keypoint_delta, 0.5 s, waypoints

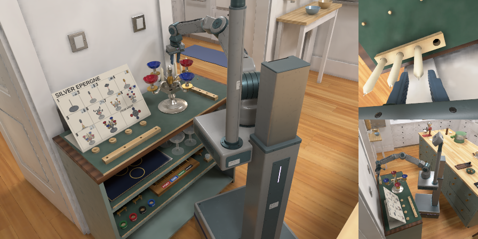R -74 692 1710, -10 98 18, -87 0 -49, 32. Base. Camera 839, -4 55 83, 100 7 0

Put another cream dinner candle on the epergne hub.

R499537499
